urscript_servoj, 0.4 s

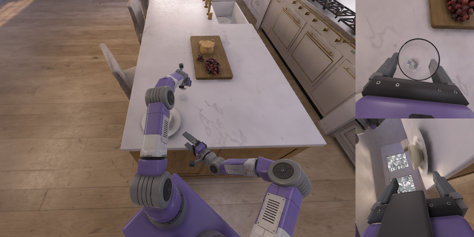R joints -7 80 21 110 123 43 -115, 335 277 1028, 9 97 -21, -2 -21 -98, 94. L joints 34 55 4 55 142 -24 23, 630 570 1068, 52 34 -79, 55 -83 1, 82. Torso joints 388. Camera 22 49 1816, 41 38 -83, 69 -73 0
servoj([-0.1199, 1.4038, 0.3689, 1.9152, 2.1423, 0.7421, -2.0003]) # right
rq_move(0) # right
servoj([0.5960, 0.9573, 0.0633, 0.9596, 2.4760, -0.4256, 0.3961]) # left
rq_move(34) # left
set_torso([0.388])

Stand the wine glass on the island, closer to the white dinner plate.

servoj([0.5951, 0.9518, 0.0641, 0.9638, 2.4753, -0.4275, 0.3966]) # left
rq_move(58) # left
